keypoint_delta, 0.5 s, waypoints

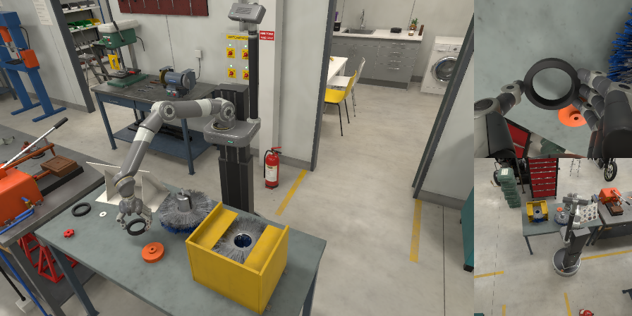R -563 1099 1086, 0 100 0, 99 1 16, 96, tips 0 -62 175, 30 49 178, 0 57 178, -30 49 178. Base. Camera 1192, -2 55 84, 100 4 0

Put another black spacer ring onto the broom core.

R615352556521500481479500522t500530497i500483498m500482499r500483498 B500500500
